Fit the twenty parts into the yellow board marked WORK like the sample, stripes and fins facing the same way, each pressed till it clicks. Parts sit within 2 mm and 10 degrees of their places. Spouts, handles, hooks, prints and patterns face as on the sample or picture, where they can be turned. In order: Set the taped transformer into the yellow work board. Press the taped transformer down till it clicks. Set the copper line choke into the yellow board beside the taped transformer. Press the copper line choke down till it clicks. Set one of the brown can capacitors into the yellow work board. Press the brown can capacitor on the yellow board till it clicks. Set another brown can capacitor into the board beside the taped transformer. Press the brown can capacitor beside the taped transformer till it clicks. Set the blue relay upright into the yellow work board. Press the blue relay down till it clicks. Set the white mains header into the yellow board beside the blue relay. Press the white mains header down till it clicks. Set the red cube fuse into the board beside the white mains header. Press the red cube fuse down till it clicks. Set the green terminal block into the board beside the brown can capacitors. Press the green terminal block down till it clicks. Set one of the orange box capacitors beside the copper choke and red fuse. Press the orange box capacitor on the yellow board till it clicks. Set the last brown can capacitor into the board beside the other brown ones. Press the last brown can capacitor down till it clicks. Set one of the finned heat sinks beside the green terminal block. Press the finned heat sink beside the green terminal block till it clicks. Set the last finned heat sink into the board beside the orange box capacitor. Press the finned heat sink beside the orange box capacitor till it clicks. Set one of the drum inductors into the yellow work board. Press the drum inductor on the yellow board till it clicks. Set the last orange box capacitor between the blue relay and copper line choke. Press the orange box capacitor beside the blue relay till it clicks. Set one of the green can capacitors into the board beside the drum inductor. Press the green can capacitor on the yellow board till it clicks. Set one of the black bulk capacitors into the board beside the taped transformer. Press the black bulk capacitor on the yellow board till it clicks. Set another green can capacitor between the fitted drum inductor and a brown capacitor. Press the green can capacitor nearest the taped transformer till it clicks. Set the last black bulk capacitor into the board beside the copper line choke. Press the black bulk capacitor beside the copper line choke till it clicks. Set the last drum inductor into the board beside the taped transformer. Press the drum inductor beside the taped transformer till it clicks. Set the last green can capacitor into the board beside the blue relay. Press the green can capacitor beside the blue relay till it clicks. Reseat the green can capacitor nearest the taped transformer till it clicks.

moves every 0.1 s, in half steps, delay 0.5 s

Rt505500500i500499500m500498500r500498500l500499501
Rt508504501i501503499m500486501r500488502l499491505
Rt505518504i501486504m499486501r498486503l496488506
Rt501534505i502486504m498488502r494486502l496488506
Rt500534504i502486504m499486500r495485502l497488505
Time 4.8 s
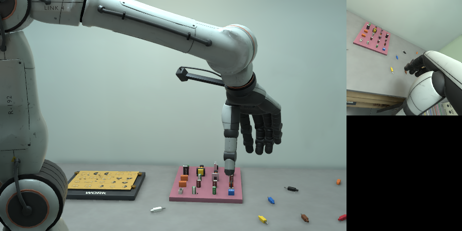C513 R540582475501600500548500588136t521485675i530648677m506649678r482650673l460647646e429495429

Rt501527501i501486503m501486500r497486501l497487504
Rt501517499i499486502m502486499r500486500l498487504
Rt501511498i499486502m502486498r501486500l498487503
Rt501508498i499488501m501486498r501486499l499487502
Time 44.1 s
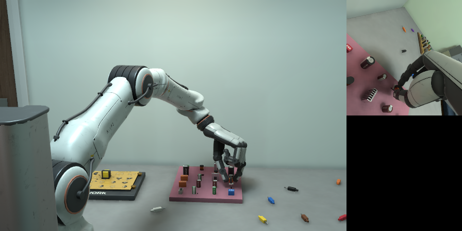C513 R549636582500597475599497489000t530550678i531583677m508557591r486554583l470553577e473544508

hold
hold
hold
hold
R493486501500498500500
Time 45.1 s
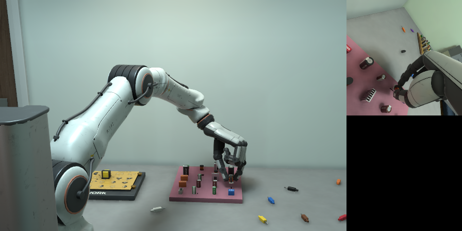C513 R549635582500597474599497489000t530550678i531583677m508557591r486554583l470553577e473543507

R400484518501464502500
R399488517500464503500
R400492518500464503500
R402494520500462503500
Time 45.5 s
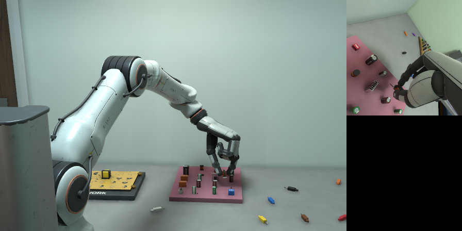C513 R540629584503597475600497501000t530550678i531583677m508557591r486554583l470553577e466533504

R403494518501464502500
R400494518501464504500
R400494518501464504500
R403492518501464504500
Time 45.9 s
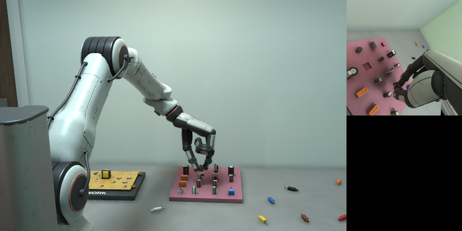C513 R519627589509597476596498528000t530550678i531583677m508557591r486554583l470553577e455522498

R405494517500464503500
R403494518500464503500
R403494518501464504500
R406494519501464504500
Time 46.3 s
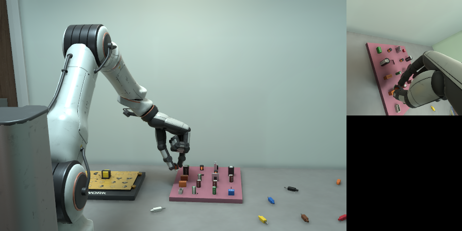C513 R497626594515597479584498554000t530550678i531583677m508557591r486554583l470553577e447516493

R406494519500464503500
R403494518500464503500
R403496518501464504500
R403498518500462506500
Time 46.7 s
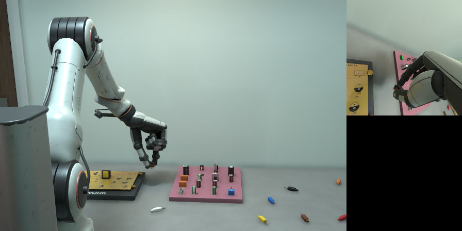C513 R475625598519597484566499575000t530550678i531583677m508557591r486554583l470553577e441512489

R407502520500464503500
R412506519500466503500
R419514516500468503500
R435522513501474504500
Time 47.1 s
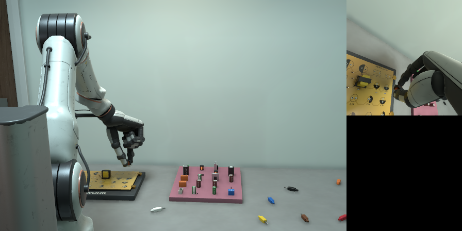C513 R454624603523597489543500590000t530550678i531583677m508557591r486554583l470553577e435511487

R460532508501484504500
R484538503500494503500
R499534498500498503500
R503522497
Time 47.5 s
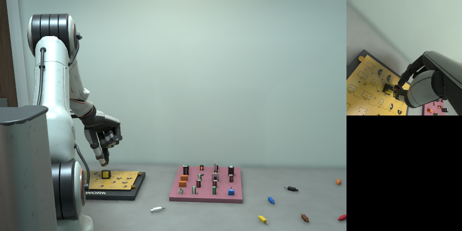C513 R434626607524597494517502598000t530550678i531583677m508557591r486554583l470553577e431512488

R504508499
hold
hold
hold
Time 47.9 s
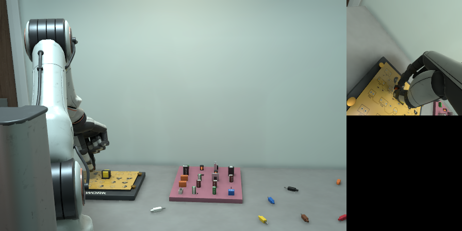C513 R425633609524597496507502600000t530550678i531583677m508557591r486554583l470553577e429515491

hold
hold
R505498496
hold
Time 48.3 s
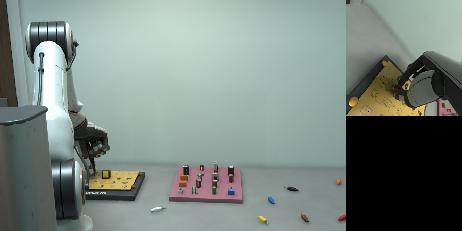C513 R426635609523597496507502600000t530550678i531583677m508557591r486554583l470553577e429516492

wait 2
R500500500
R500502500499500498500
R500504500
R502502499
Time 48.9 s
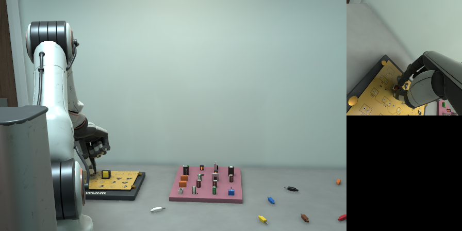C513 R426635609523597496507502600000t530550678i531583677m508557591r486554583l470553577e430515492

R502502499
R503502497
R500502497
hold
hold
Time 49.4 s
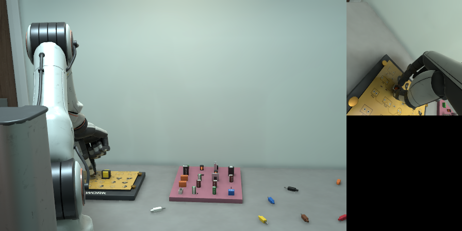C513 R426636609524597496507503600000t530550678i531583677m508557591r486554583l470553577e429516493

hold
R503500497
R503502497
hold
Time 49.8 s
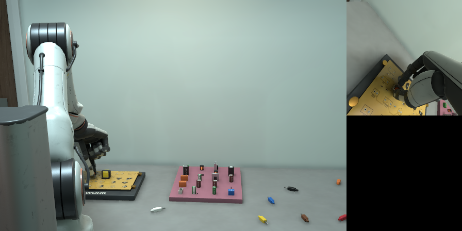C513 R426637609524597496507503600000t530550678i531583677m508557591r486554583l470553577e429516493

hold
hold
R503498497
R503496497
R503496497500498506500
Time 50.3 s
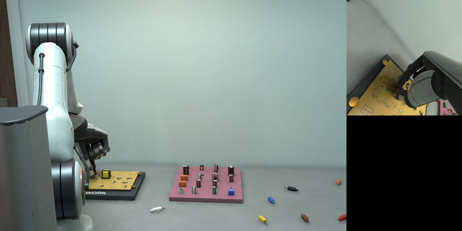C513 R426637609524597496507503600000t530550678i531582677m508557591r486554583l470553577e429517493

R504496499499496511500
R503496500
R502498499
R500500500
R502502499
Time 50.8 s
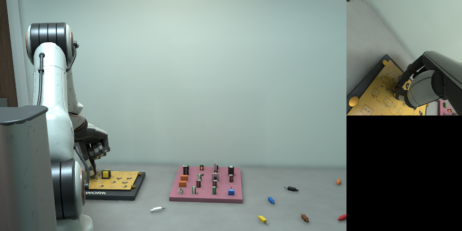C513 R426637609523597496506503600000t530550678i531583677m508557591r486554583l470553577e430516493

hold
hold
hold
Rt505497500i500502500
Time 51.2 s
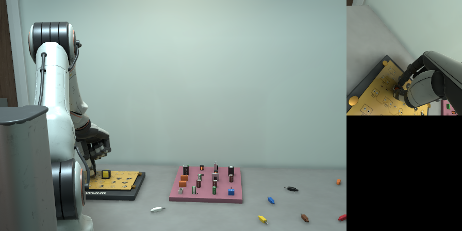C513 R426637609519598496505504600000t530550678i531582677m508557591r486554583l470553577e431516493

Rt505498499
Rt505498499i499502500
Rt501496500i500502500
Rt497497500i500502500
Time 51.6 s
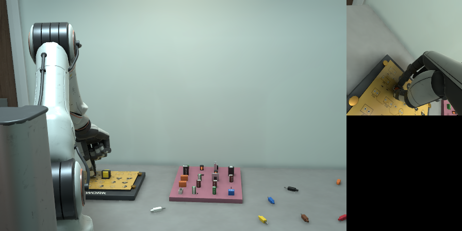C513 R426637609519598496505504600000t530550678i531582677m508557591r486554583l470553577e431516493

Rt495498500
hold
Ri499499500
hold
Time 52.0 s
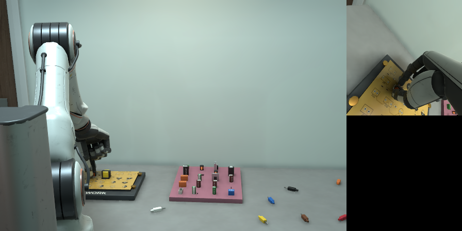C513 R426637609519598496505504600002t535548677i530585677m508557591r486554583l470553577e431516493

Rt499500500
hold
hold
R502488499501500502500i500501501
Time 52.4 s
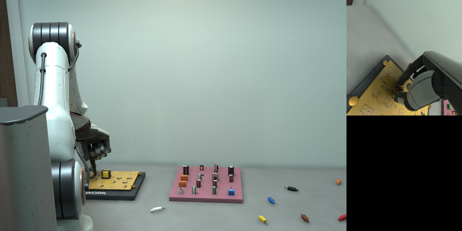C513 R426637609519598496505503600005t530545677i530586677m508557591r486554583l470553577e431516493

R503476497503500503500
R504470499502500506500
R506474500503500510500
R506482508504500515500
R507488515505500519500
R508494519507500520500
R510500518507500518500
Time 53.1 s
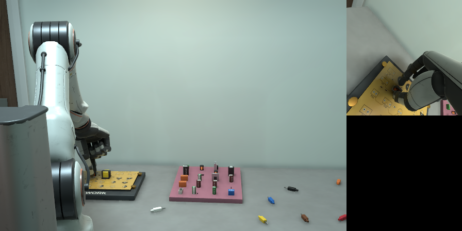C513 R426634609517598497505502600005t530545677i529586678m508557591r486554583l470553577e432515491

R507502512505502512500
R503506503
R502510496
R503514495
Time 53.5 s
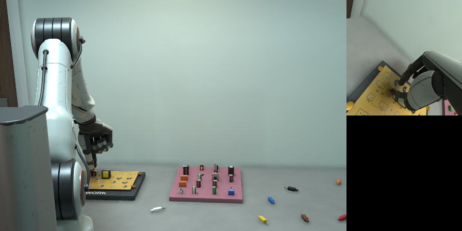C513 R427631612506600500504500600005t530545677i529586678m508557591r486554583l470553577e435514491

R503516495
R503524495t500500501
R503532495
R505538493
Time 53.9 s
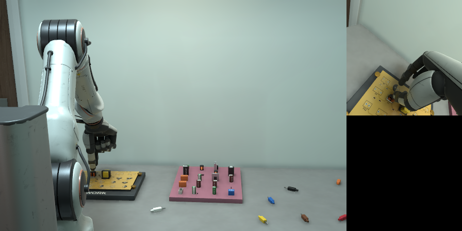C513 R427632615499600502505498600005t530545677i529586678m508557591r486554583l470553577e436515492

Rt501499501
R506540495
R506540495500500497500t501496502
R506540495t501495502
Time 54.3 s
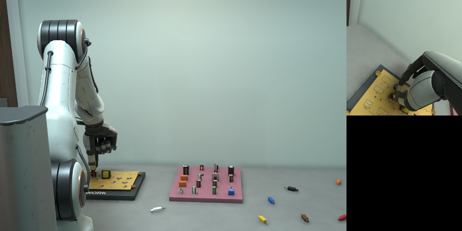C513 R427633614499600503505497600005t529546677i529586678m508557591r486554583l470553577e436515492

R506536495t500495502
R506526495t502497501
R510510494
R523490494502500496500
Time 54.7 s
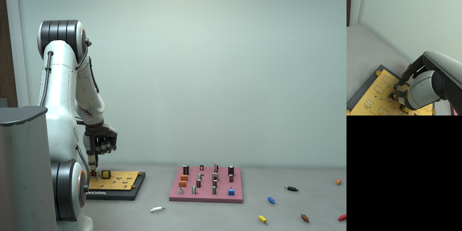C513 R427633614498600502505498600003t529547677i529586678m508557591r486554583l470553577e436515493

R542468491t502496501
R569460489503498495500t500498500
R592466485502496493500t499500500
R605482482500496494500t497500500
